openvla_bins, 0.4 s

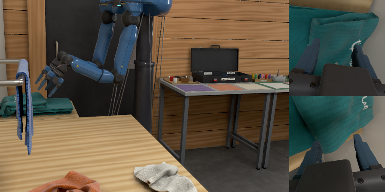R -658 -70 2112, -59 81 -3, -72 -54 -44, 62. L -587 -25 1942, -59 81 -4, -72 -54 -44, 62. Base. Camera 1384, 4 -97 -23

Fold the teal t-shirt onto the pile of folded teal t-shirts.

136 158 134 116 113 156 124 140 156 141 116 115 155 121 128 128 128
